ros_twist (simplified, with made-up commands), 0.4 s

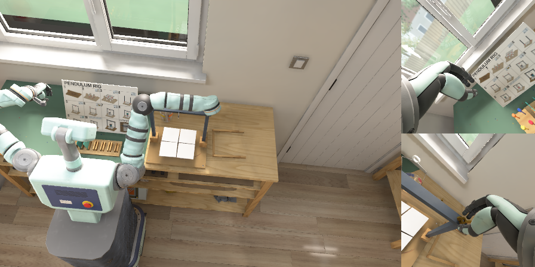R 447 -548 345, 0 0 -100, 99 -12 0, 22, tips 12 22 104, 20 56 105, 5 57 105. L 379 198 420, 17 0 -98, -98 0 -17, 15, tips 12 -25 104, 20 -53 105, 5 -53 105. Base. Camera -418 -492 1486, 54 -2 -84, 7 -99 7

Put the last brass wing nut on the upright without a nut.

right_twist: {linear: {x: -0.001, y: 0.000, z: 0.053}, angular: {x: 0.00, y: 0.00, z: 0.00}}
right_gripper: {position: 0.022}
right_thumb: {thumb_x: 0.000, thumb_y: 0.000, thumb_z: 0.000}
right_index: {index_x: 0.000, index_y: 0.000, index_z: 0.000}
right_middle: {middle_x: 0.000, middle_y: 0.000, middle_z: 0.000}
left_twist: {linear: {x: 0.000, y: 0.000, z: 0.000}, angular: {x: 0.00, y: 0.00, z: 0.00}}
left_gripper: {position: 0.015}
left_thumb: {thumb_x: 0.000, thumb_y: 0.000, thumb_z: 0.000}
left_index: {index_x: 0.000, index_y: 0.000, index_z: 0.000}
left_middle: {middle_x: 0.000, middle_y: 0.000, middle_z: 0.000}
cmd_vel: {linear: {x: 0.000, y: 0.000}, angular: {z: 0.000}}
